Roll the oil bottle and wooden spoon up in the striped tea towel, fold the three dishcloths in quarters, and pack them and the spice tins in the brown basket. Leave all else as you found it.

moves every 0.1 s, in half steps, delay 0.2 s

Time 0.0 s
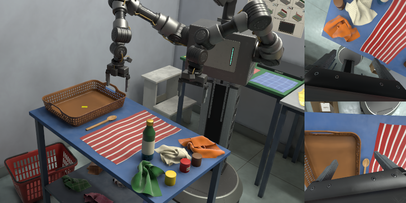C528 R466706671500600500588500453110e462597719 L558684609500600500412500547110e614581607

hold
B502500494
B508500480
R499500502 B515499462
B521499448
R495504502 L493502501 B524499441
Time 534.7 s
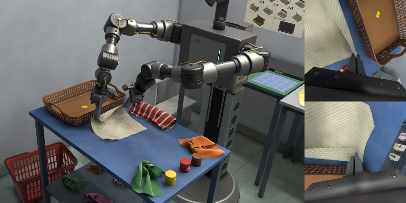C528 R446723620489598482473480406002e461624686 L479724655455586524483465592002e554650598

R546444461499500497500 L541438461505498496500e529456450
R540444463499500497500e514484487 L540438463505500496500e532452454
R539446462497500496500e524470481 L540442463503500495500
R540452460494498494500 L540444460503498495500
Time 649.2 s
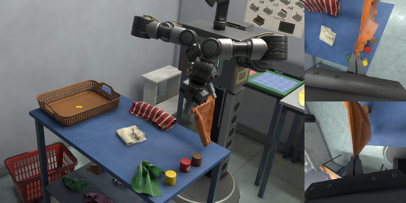C528 R582675597545580461436559549002e496614651 L547676560484598515571522433002e620600557

hold
hold
hold
hold
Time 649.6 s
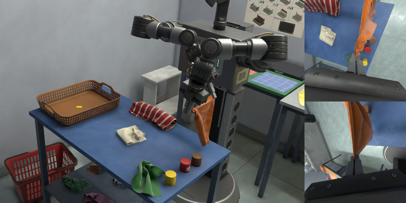C528 R582675597545580461436559549002e496614651 L547676560484598515571522433002e620600557

hold
hold
hold
hold
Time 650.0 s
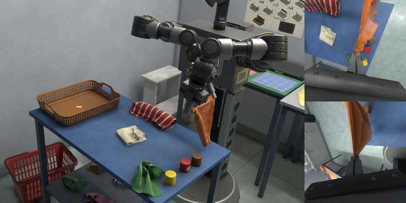C528 R582675597545580461436559549002e496614651 L547676560484598515571522433002e620600557

hold
hold
hold
R483496516494490508500 L504498497497514501500
R464494528486478513500 L509494496496528503500
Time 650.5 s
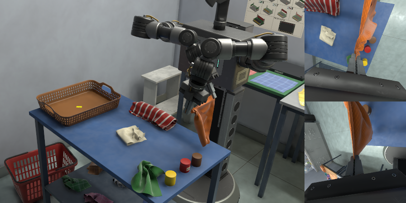C528 R582675597545580461436559549002e496614651 L547676560484598515571522433002e620600557

R455494533483474514500 L513492498495532504500
R454494530485474515500 L516492500495532504500
R455494526484474517500 L518494501497534505500e516486504
R456494522483472516500 L520494501497536505500
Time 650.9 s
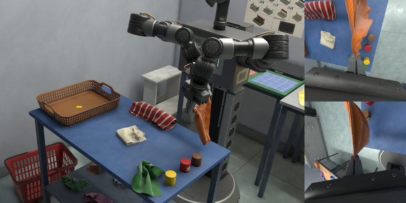C528 R575675601544580460427558535002e490612656 L548675559485598515559521422002e621598557

R457494520483474516500 L518494505497534505500
R456494519485474515500 L517494507497534505500
R455494517485474515500 L519494508497534505500
R457494513483474516500e468492538 L520494509497534505500
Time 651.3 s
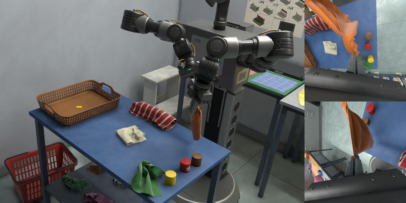C528 R566673606542580458415552513002e482611664 L552673560485597517536521409002e625596558

R459494510483474516500e471490537 L521494511499534506500
R460494508484474517500 L523494512498534508500
R460494506484474517500 L522494514496534507500
R461496502484474517500 L522496514496534507500
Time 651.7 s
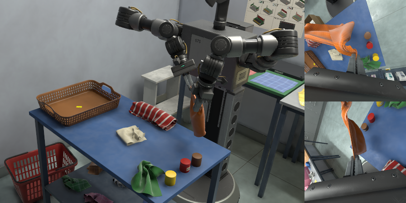C528 R556672609542580456410542490002e475609671 L556672562485597519511521403002e629595558

R462496500484474517500 L521496516497532505500
R463496496483474516500 L523496517499534506500
R464496494483474516500 L523498517498534508500
R465498493484474517500 L524498519496534507500
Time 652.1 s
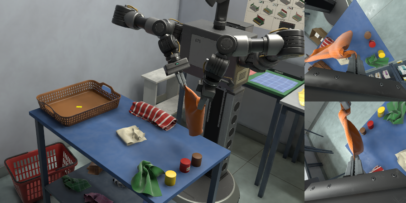C528 R548671609541580455410528468002e470609677 L561671565484597520485518403002e635594558

R469498490486474517500 L524498519496534507500
R471498487484474517500 L522498519496534507500e522494505
R472498485484476517500 L522498519498534508500e522494505
R473500483484476517500 L525500520496534507500
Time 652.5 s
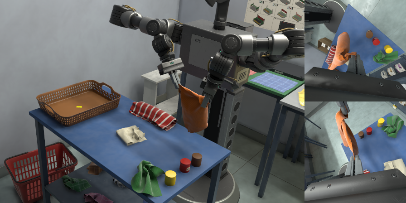C528 R541671608540579454416512448002e467610681 L566671569484596522460514409002e640594558

R475500480484476517500 L525500520496534507500
R477500479485476519500 L525502520497534505500
R478500477485476519500 L524502519497534505500
R477500474485476519500 L526502519496534507500
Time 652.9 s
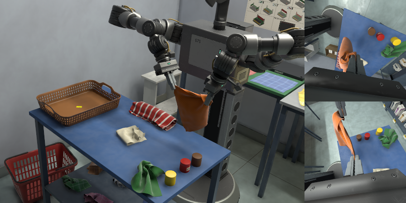C528 R536670603540578452427495432002e466611682 L570670574483596524438508422002e645594558

R478502473485476519500 L527504521496534507500
R481502472485478519500 L527504521495534504500
R481502467485478519500 L528504520495536504500
R481502467485478519500 L528504520495536504500
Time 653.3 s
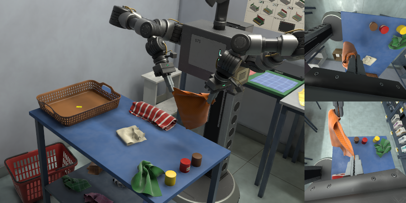C528 R534671597540577451444478420002e468611680 L573671579482595526421502439002e650595558

R480504465484480521500 L529506522497536505500e515496506
R484504462484482521500 L529508522498536504500
R485504460484482521500 L529508522496538503500
R487504457483480523500 L528508524496538503500
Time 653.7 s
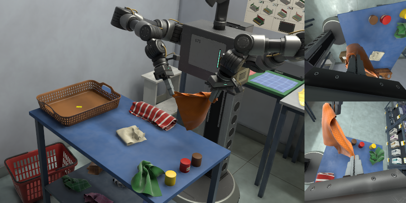C528 R534671590540576450464462415002e470611676 L576671583481594527409493459002e653595558

R488504455485482524500 L525508525498538504500
R491502454485482524500e527486476 L525510525498538504500
R493504453483482523500e528486477 L525510525498536504500
R494504452483484523500 L524510527499536502500
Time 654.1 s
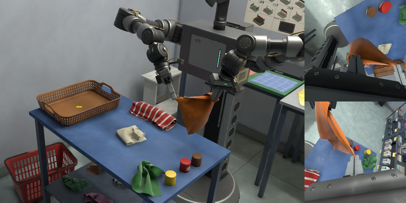C528 R536673582540576448487449415002e475611670 L579672587480594528403484483002e655596558

R495504450483484523500 L521510525499538502500
R497504446481484522500 L520510527499540502500
R510504451484482521500 L510508524497536505500
R530506457484478521500 L499506518497532510500
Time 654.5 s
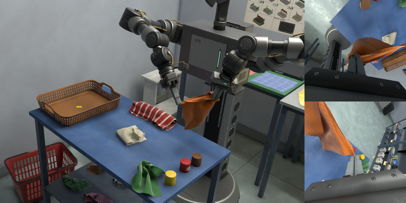C528 R539674572538576447510440421002e482610663 L581673591481593530403478508002e656597558

R534506457484476521500 L496506516496534512500e489498499
R534504462486478517500 L495506513496530512500e491496500
R519502476492486511500 L496504507499518506500
hold
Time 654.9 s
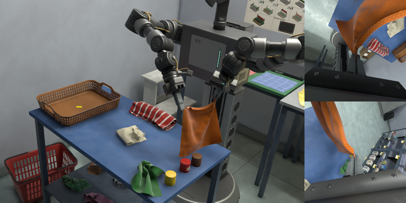C528 R544675562535575444532434432002e491609657 L582675596484593532410473534002e654597557

hold
L499498502
hold
R502500501
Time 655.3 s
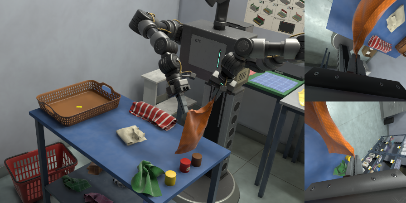C528 R546675559535575443539433437002e494609654 L581676596484593533414470541002e654597557

hold
R502500501
hold
hold
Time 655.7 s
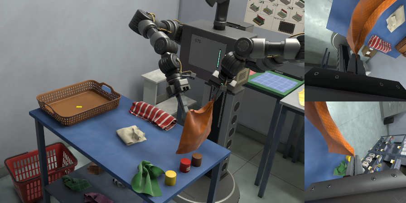C528 R546675559535575443539433437002e494609654 L582676597484593533414470541002e654597557

R500500500
hold
hold
hold
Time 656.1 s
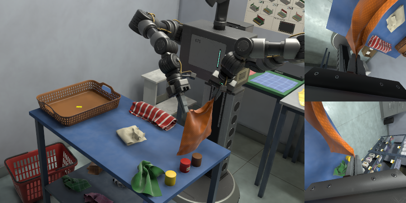C528 R546675559535575443539433436002e494609654 L582676597484593533414470540002e654597557

hold
hold
hold
hold
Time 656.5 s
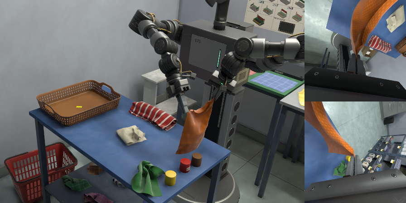C528 R546676559535575443539433436002e494609654 L581676597484593533414470540002e654597557

hold
hold
hold
hold
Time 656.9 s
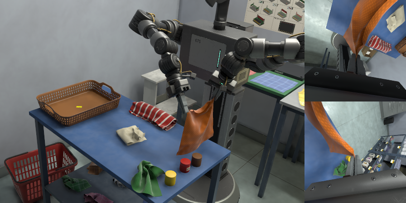C528 R546676559535575443539433436002e494609654 L581676597484593533414470540002e654597557

hold
hold
hold
hold
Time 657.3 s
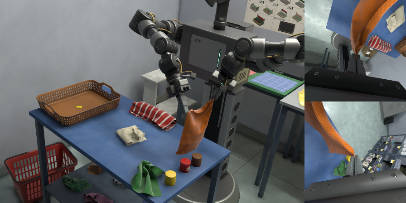C528 R546676559535575443539433436002e494609654 L581676597484593533414470540002e654597557

hold
hold
hold
hold
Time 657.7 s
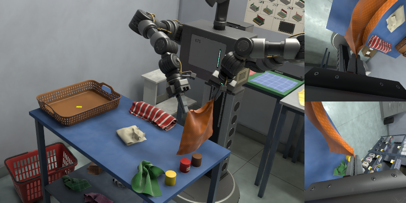C528 R546676559535575443539433436002e494609654 L581676597484593533414470540002e654597557

hold
hold
hold
hold
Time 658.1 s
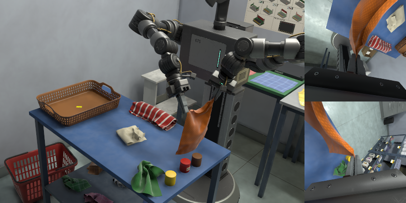C528 R546676559535575443539433436002e494609654 L581676597484593533414470540002e654597557

hold
hold
hold
hold
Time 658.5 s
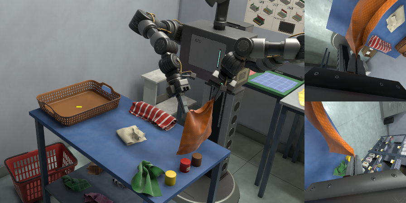C528 R546676559535575443539433436002e494609654 L581676597484593533414470540002e654597557

hold
hold
hold
hold
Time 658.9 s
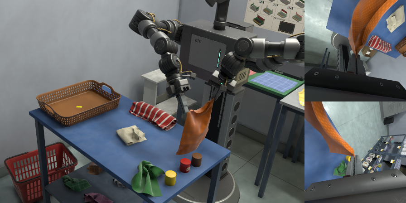C528 R546676559535575443539433436002e494609654 L581676597484593533414470540002e654597557

hold
hold
hold
hold
